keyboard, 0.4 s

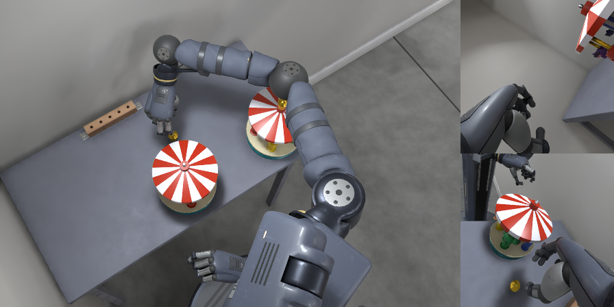R -113 1271 569, 6 100 -3, -26 -1 -97, 39, tips 15 20 124, 24 74 125, 6 74 125, -10 40 66, -21 39 60. L -36 1286 171, -79 60 -15, 62 75 -24, 25, tips 16 -19 107, 17 -75 107, 6 -43 74, -10 -40 66, -21 -39 59. Base. Camera 2216, 4 94 35, 100 -4 0

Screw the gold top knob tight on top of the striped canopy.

R> a2 f48 w9 q16 j2 L> x1
